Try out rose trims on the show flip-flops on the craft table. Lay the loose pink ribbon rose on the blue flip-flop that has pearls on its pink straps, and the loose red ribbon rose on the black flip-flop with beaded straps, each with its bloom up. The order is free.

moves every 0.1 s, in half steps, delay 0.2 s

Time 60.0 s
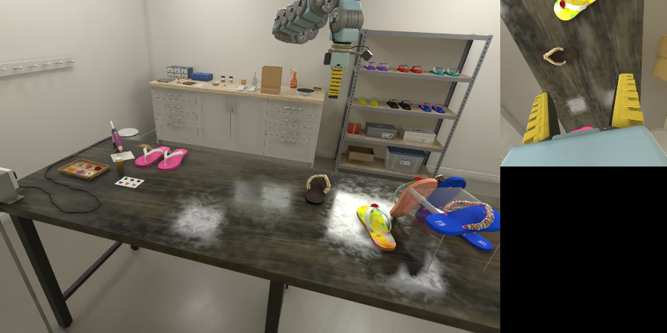C527 R573549488500600500473500404092e557484542

hold
B502500501
B508500503
B516500506
B525500510
B533499513
B539499515
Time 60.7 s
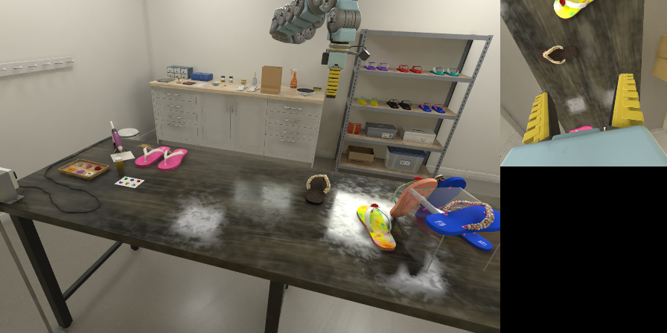C527 R570550489500600500474500403092e554484543

B545499517
B552497520
B557496522
B561496524
B564494525
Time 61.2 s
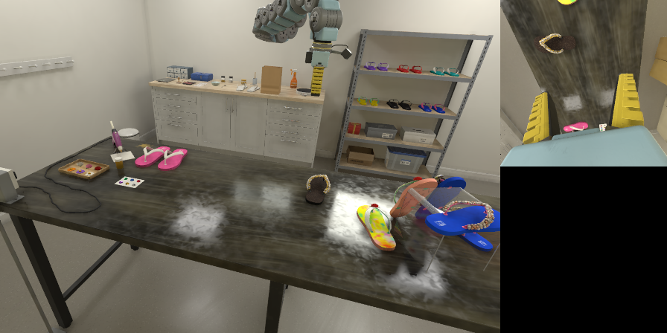C527 R557550494500600500481500402092e539484546

B566492526
B567491526
B567490526
B567488526
B565487526
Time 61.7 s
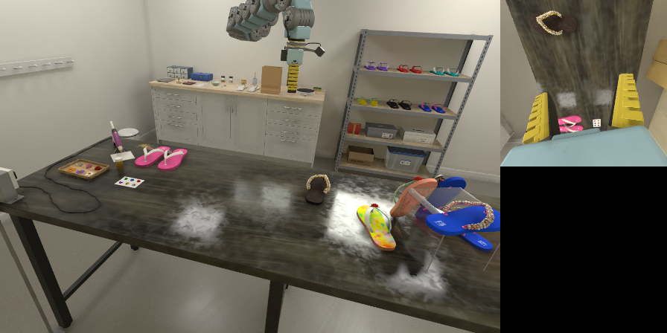C527 R537550503500600500491500400092e514484553

B562487525
B558486524
B554485522
B548486519
B543488517
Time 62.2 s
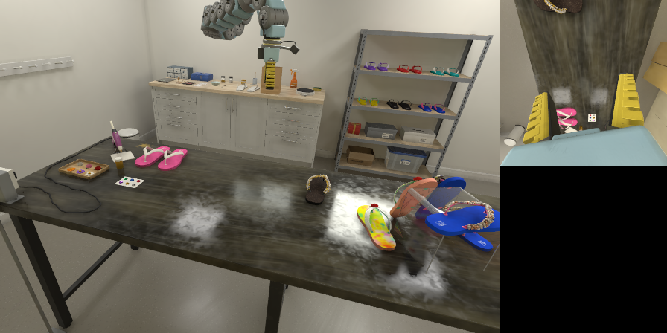C527 R518550513500600500500500400092e489484560

B536489515
B529490512
B521493509
B514495506
B507497503
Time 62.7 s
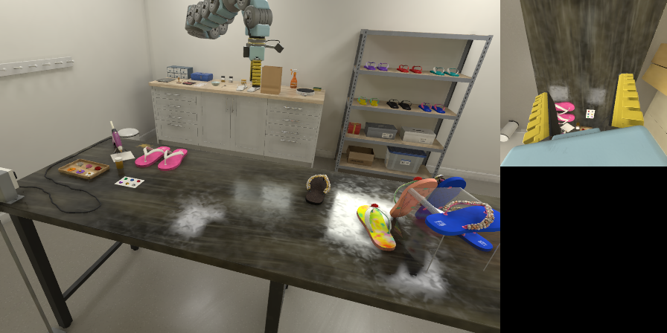C527 R505550520500600500506500400092e472484566

hold
hold
hold
hold
hold
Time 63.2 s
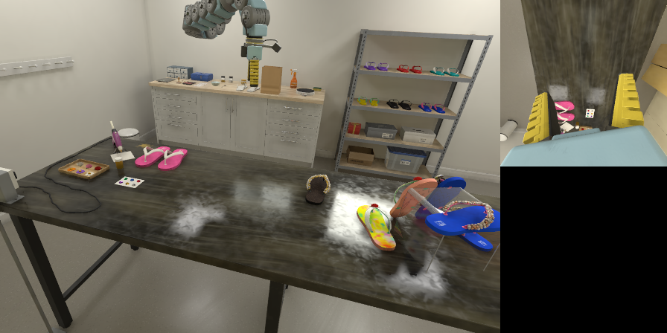C527 R505550521500600500507500400092e471484567

R500504500
R500512500e500512500
R500522500e500522500
R500530500e500532500
R500540500e500540500
R500548502e500544502
R500550500e500544502
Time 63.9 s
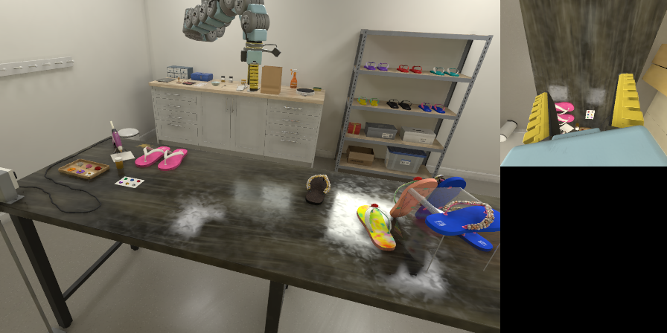C527 R504554521500600500507500400092e471489567

R500546500e500546500
R500544500e500546500
R500542500e500544500
R500544500e500544500
R500542500e500542500
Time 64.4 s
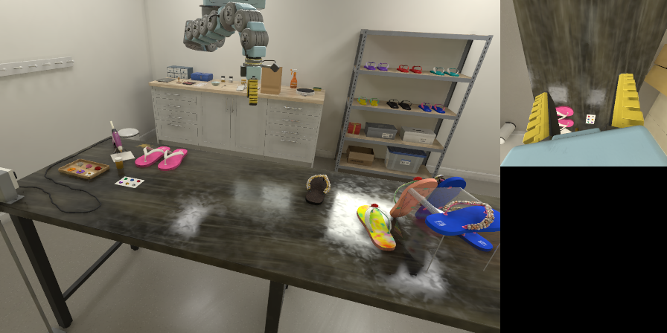C527 R504568521500600500507500400092e471502567

R500540500e500540500
R500538500e500540500
R500540500e500540500
R500538500e500538500
R500538500e500538500
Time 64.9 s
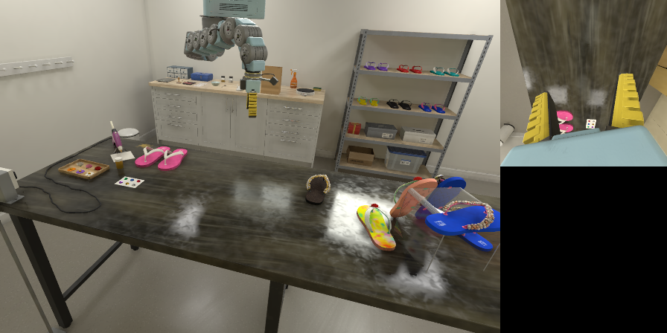C527 R504580521500600500507500400092e471514567

R500536500e500536500
R500532500e500532500
R500530500e500528502
R500536500e500536500
R500542500e500544500
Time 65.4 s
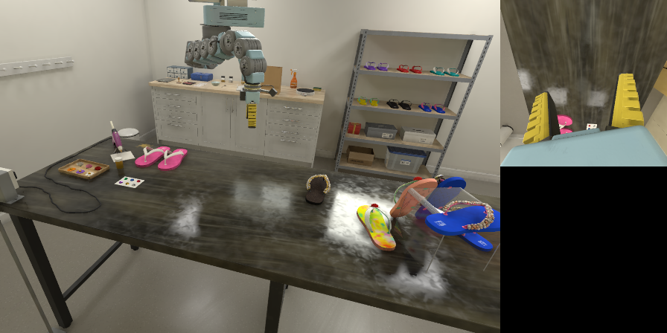C527 R504590521500600500507500400092e471524567

R500544500e500546500
R500538500e500542500
R500528500e500534500
R500518500e500520500
Re498512500
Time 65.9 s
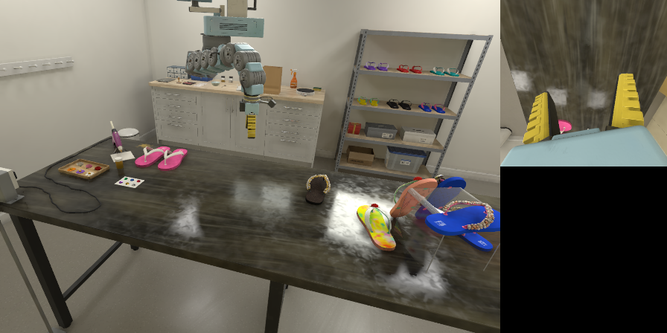C527 R504602521500600500507500400092e471537567

Re500504500
hold
hold
hold
R488504495e490514497
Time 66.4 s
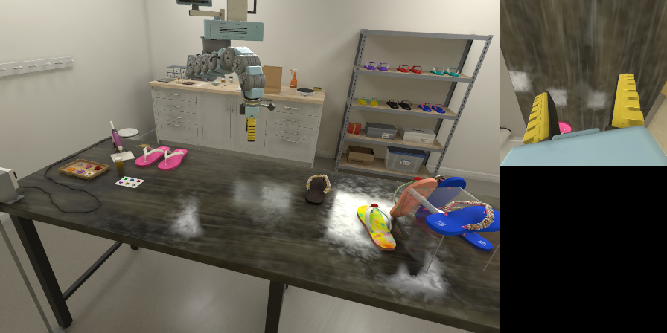C527 R504603521500600500507500400092e471538567

R473506490e480530495
R453508483
R437510478
R416512474500496500500
R404516473498494498500
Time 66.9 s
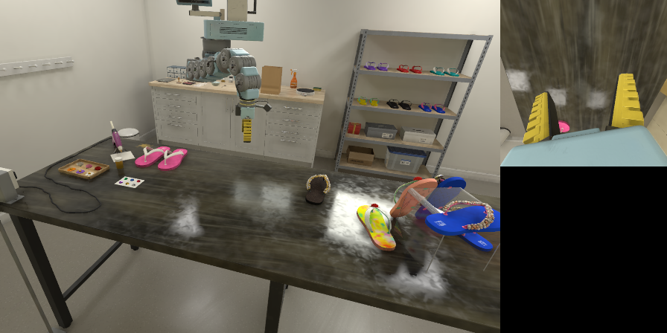C527 R499604519500600500507500400092e467542566

R397516475498492498500
R395514477498490500500
R395514481498488500500
R395514485498486500500
R395516489496484500500
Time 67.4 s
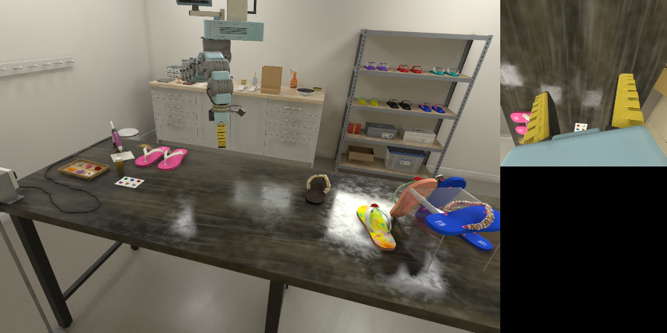C527 R472608512501600499514499401092e449544565

R394516493496482500500
R394516499498480502500
R394514499498480502500
R396516503498478500500
R393516507498476500500
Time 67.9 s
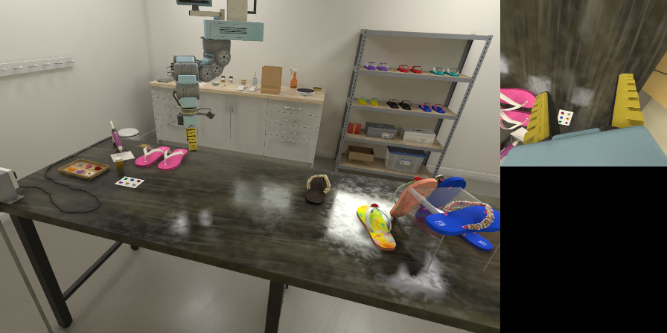C527 R442612509501600497530497405092e429547567

R393516511496476502500
R395516515496478502500
R396516519498476502500
R396514521498476502500
R394514525496476504500
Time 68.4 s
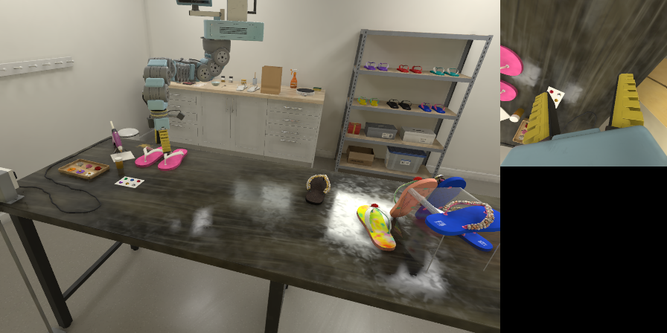C527 R413617512502600495550495414092e411549572

R396514527496476504500
R402514529498476504500
R402514533498476504500
R401516539496476504500
R401516543498476504500
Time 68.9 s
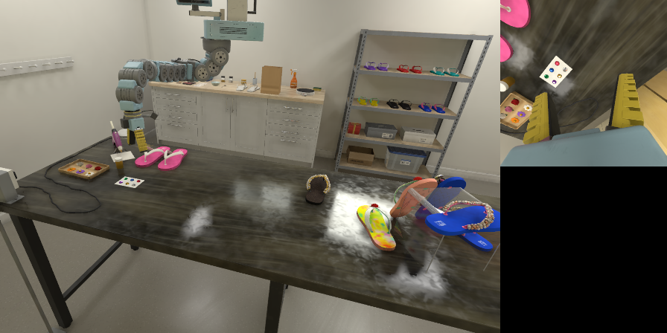C527 R384621519501600493569494428092e393551579

R403514546498478504500
R405514548498480504500
R408516552498482504500
R408514552498482504500
R408512558500484504500
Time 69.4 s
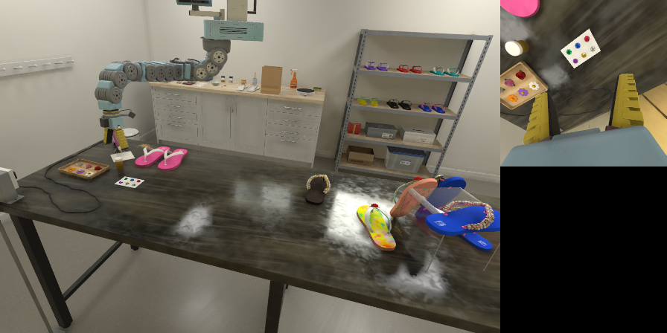C527 R356625531500600491584495446092e377554590

R412512560500486506500
R414514562498486506500
R415514564500488504500
R424512563500492504500
R434510558500494504500
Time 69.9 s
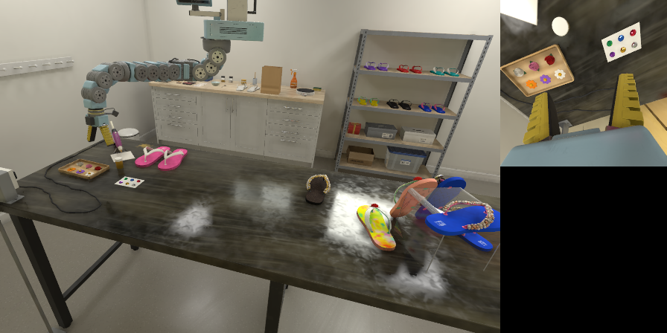C527 R331629547498599489591498460092e363557602

R444510552
R455508541
R470506528500500502500
R481502519
R491500507
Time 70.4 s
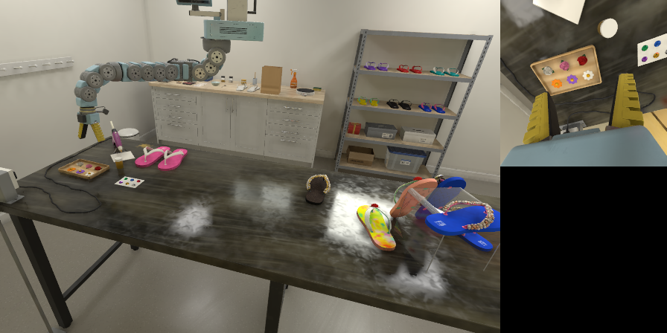C527 R314632563497599489593499464092e354558612

hold
hold
hold
hold
R500512498500504500494
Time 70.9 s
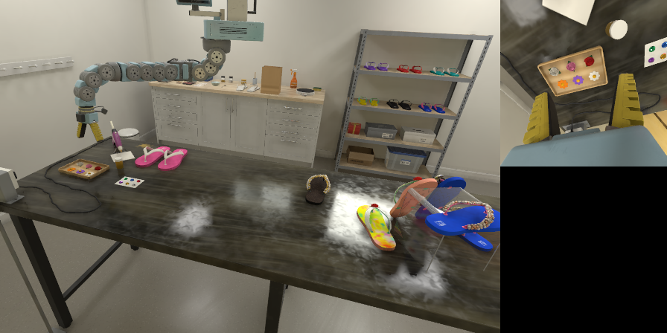C527 R311632565496599489593500464092e353559614

R502526496500508500481
R507534492500514500500
R507538492500520500470
R507546492500526500500
R507550492500530500472
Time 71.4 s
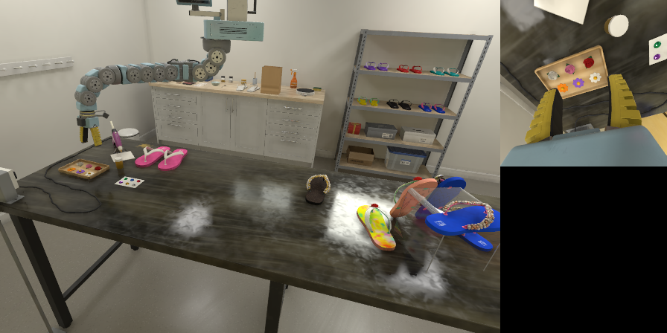C527 R312638564495599489590500456070e353561612

R507548490500532502500
R505546492500530502492
R505540492498524502500
R505536492498520502500
R502528494500514502500
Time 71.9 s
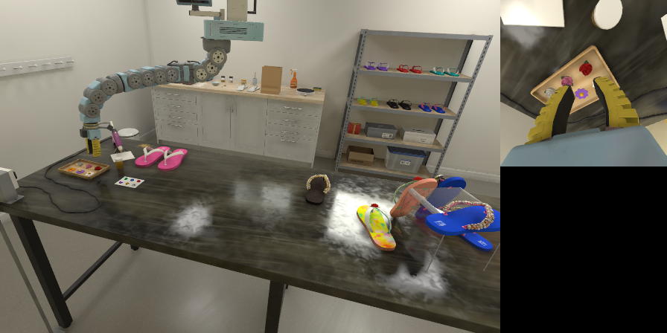C527 R314652562493599491575500433036e355568607

R502520496500506502500
R500510498500502500500
R500502500
hold
hold
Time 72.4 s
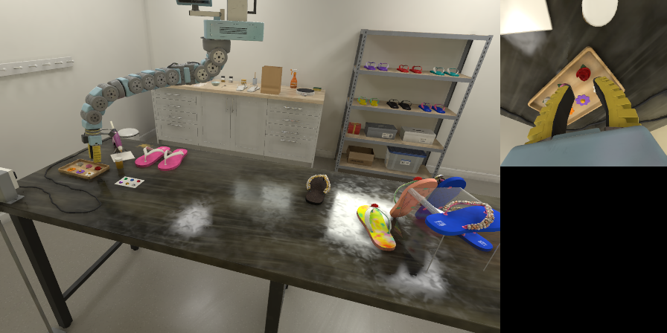C527 R314657560491599492568500427036e356573605

R500512500500502500500
R500524500500504500500
R502532500500506500500
R500534500500506502500
R500530498
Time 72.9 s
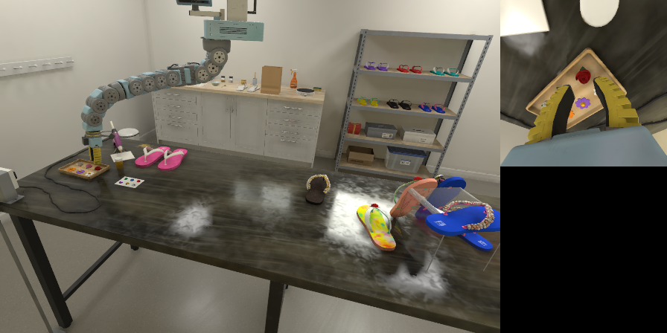C527 R314662561491599492566500425036e357577605

R498522500
R500516500
R502514500
R500510500
R498506502
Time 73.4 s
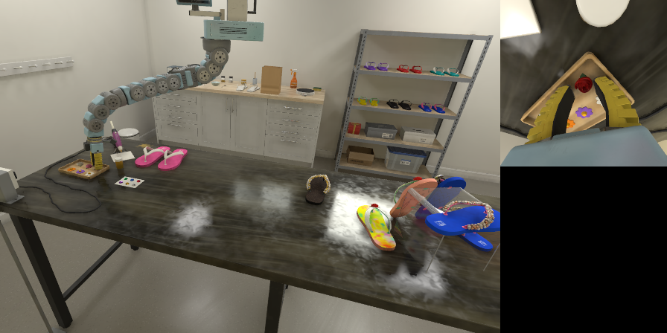C527 R314667561491599492565500424036e358582604

hold
R500500500
R500500498500500500475
hold
hold
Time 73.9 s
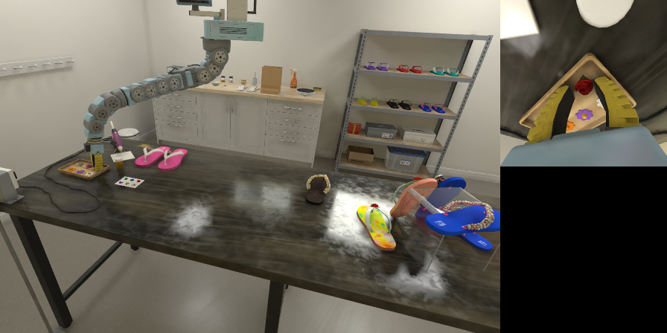C527 R314668561490599492565500424036e358583604

hold
hold
hold
R502500500500500500495
hold
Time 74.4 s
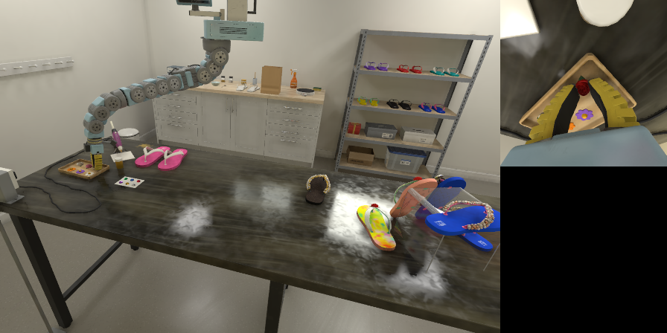C527 R314669561490599492565500424018e358584603

hold
hold
hold
hold
R500490500
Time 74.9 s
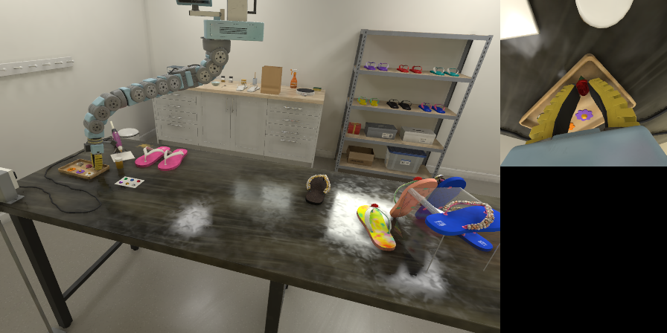C527 R314669561490599492565500424016e358584603

R502478500
R504464504
R512452507
R519442511
R531444520500502496500
